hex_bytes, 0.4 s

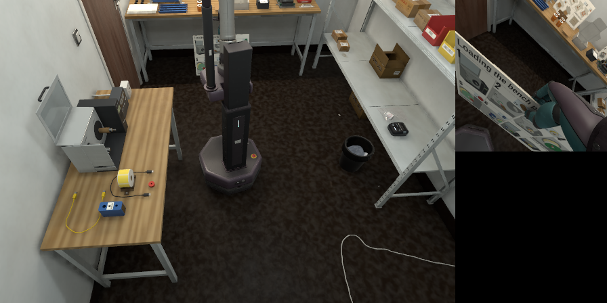R -45 1080 1962, 3 97 -26, -12 26 96, 0, tips 16 41 124, 22 54 125, 3 52 125, -12 51 121, -27 51 108. Base. Camera 2115, 0 77 63, 100 0 0

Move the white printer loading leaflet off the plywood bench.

7F595FD14800800800FFF800800800800800800800800800800800800800800800800800800
